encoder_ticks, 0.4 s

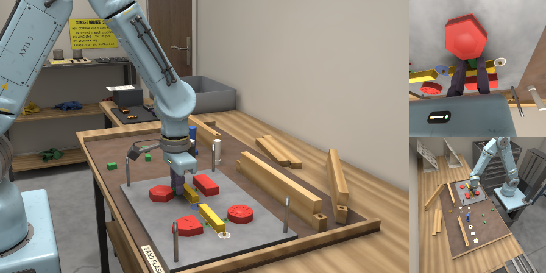R joints 12 25 7 126 -15 34 -9, 452 -44 44, 0 0 -100, -1 100 0, 21. Torso joints 456. Base. Camera 162 -840 445, 39 86 -32, 91 -41 1
2187,2330,2129,3485,1880,2433,1941,21,456,0,0,2048

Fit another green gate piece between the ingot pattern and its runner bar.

2189,2317,2132,3481,1878,2452,1934,29,456,0,0,2048
